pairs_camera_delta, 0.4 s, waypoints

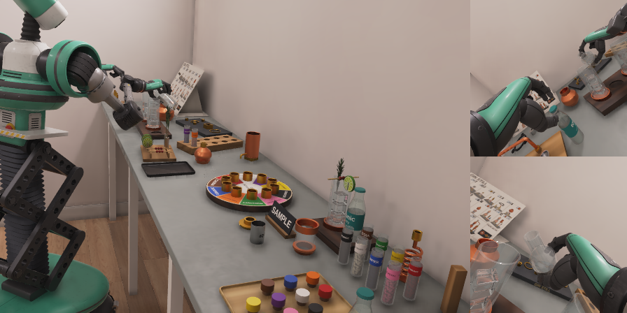R -354 -297 2182, 41 60 69, 68 -71 21, 48, tips 15 13 124, 24 76 125, 7 76 125, -10 43 56, -22 42 51. L -613 -386 2312, 51 79 35, -84 53 2, 40, tips 15 -19 124, 24 -75 125, 6 -75 125, -10 -40 66, -21 -39 60. Base. Camera 568, 7 -95 -30

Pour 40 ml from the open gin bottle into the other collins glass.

R: position x=+7 y=-5 z=-4 rotation rx=-6.0 ry=+3.5 rz=-12.4 grip=-15 thumb thumb_x=+1 thumb_y=+31 thumb_z=-7 index index_x=-1 index_y=-12 index_z=-2 middle middle_x=+0 middle_y=-16 middle_z=-5 ring ring_x=+0 ring_y=+0 ring_z=+0 little little_x=+0 little_y=+0 little_z=+0 | L: position x=+0 y=+0 z=+0 grip=-1 thumb thumb_x=+0 thumb_y=+1 thumb_z=+0 index index_x=+0 index_y=+0 index_z=+0 middle middle_x=+0 middle_y=+0 middle_z=+0 little little_x=+1 little_y=+0 little_z=-1 | base forward=+0 left=+0 turn_left=+0.0
